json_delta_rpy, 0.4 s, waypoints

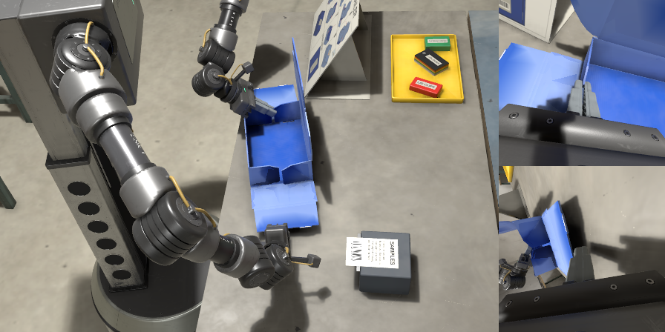R 432 -362 24, 19 77 -60, 1 -61 -79, 0. L 436 58 47, 77 -4 -64, 2 -100 8, 2. Base. Camera 422 -1224 1259, -4 67 -75, 99 -6 -11

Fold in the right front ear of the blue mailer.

{"right": {"position": {"x": -0.3, "y": 33.7, "z": 13.7}, "rotation": {"roll": 2.7, "pitch": -0.1, "yaw": -0.1}}, "left": {"position": {"x": 0.5, "y": 1.2, "z": -2.1}, "rotation": {"roll": -0.2, "pitch": 0.3, "yaw": 0.1}, "grip": 0.00}}
